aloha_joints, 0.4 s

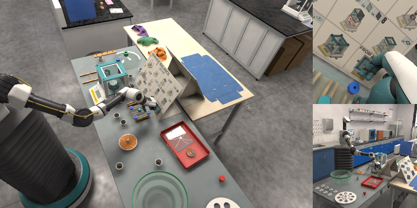R joints 18 46 60 25 -53 31, 449 -668 85, 0 0 -100, 70 -71 0, 38, tips 15 21 124, 24 73 125, 6 73 125, -10 40 66, -21 39 59. Torso joints 443. Base. Camera -341 -912 1123, 63 16 -76, 31 -95 6
[0.316, 0.796, 1.049, 0.430, -0.929, 0.542, 0.39, 0.015, 0.021, 0.124, 0.024, 0.073, 0.125, 0.006, 0.073, 0.125, -0.010, 0.040, 0.066, -0.021, 0.039, 0.059, 0.443, 0.000, 0.000, 0.000]

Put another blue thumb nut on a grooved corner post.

[0.394, 0.728, 0.872, 0.395, -0.821, 0.460, 0.39, 0.015, 0.020, 0.124, 0.024, 0.073, 0.125, 0.006, 0.073, 0.125, -0.010, 0.040, 0.065, -0.021, 0.039, 0.059, 0.443, 0.000, 0.000, 0.000]
